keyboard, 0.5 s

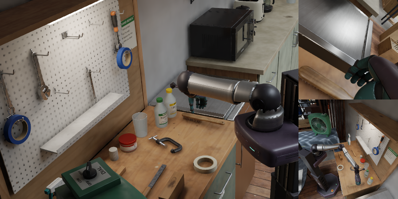R 162 1117 1952, 0 100 -1, 56 1 83, 49, tips 15 15 124, 21 79 125, 4 79 125, -12 80 122, -27 82 109. Camera 1213, -4 47 88, 100 9 0

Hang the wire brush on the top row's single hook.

> d5 f48 w7
